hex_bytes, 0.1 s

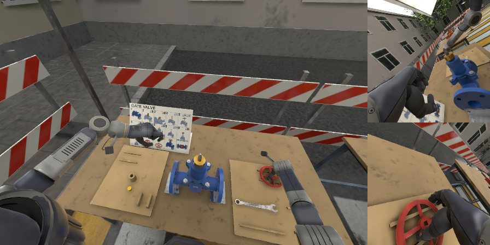R 533 795 375, 0 100 0, 85 0 52, 89, tips 15 -5 125, 21 99 125, 4 99 125, -12 100 122, -28 97 106. L -125 518 390, 44 89 9, -87 45 -18, 13, tips 18 -27 107, 17 -67 107, 6 -43 74, -10 -40 66, -22 -39 59. Base. Camera 1541, 0 70 71, 100 0 0

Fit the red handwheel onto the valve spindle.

8008008008008008002B37FF8208008007E08008007E18008007E88008027D6812800800800800800800DC3800800800800800800800800800800800800800800800800800800
